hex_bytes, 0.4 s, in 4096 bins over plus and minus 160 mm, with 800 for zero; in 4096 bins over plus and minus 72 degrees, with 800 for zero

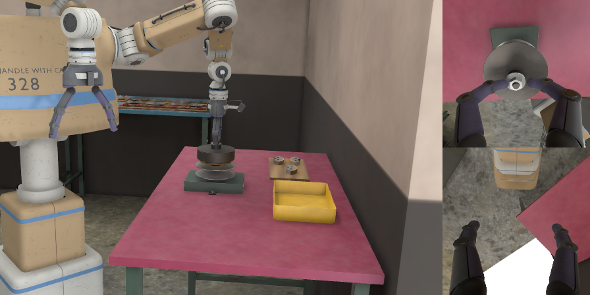R -306 233 1113, 0 100 0, 76 0 65, 126, tips 0 -74 146, 0 74 147. L -3 366 1571, -1 100 -1, -9 -1 -100, 29, tips 0 25 131, 0 -20 130. Base. Camera 513, 1 23 97, 100 -3 0

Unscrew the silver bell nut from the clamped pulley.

8008008008008008000008008008008008008008038027D3800800800C428007F27FE8007EF7FD800800800
